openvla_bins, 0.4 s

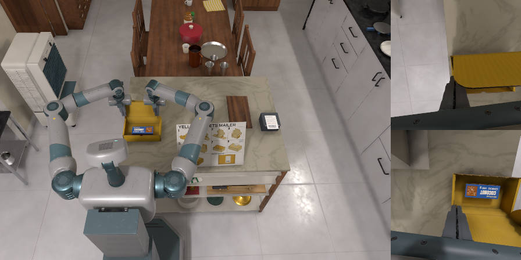R -246 -104 1839, -3 53 85, -100 -6 1, 2. L -456 -104 1832, -4 53 85, 99 -7 9, 2. Base. Camera 1637, 3 -57 -82

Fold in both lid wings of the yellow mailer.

128 146 128 165 128 131 1 128 145 129 165 128 131 0 128 128 128
